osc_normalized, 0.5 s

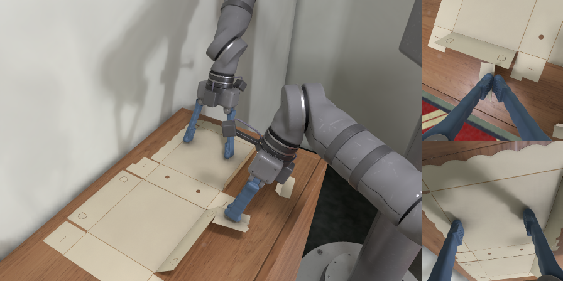R 574 -149 816, 24 25 -94, -73 69 0, 110. L 574 119 863, 44 4 -90, -51 -81 -28, 0. Camera 712 566 1426, -15 -76 -63, -98 20 0

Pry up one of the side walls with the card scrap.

[0.000, 0.000, 0.000, 0.000, 0.000, 0.000, -0.78, 0.111, -0.107, 0.056, 0.000, 0.000, 0.000, 1.00]
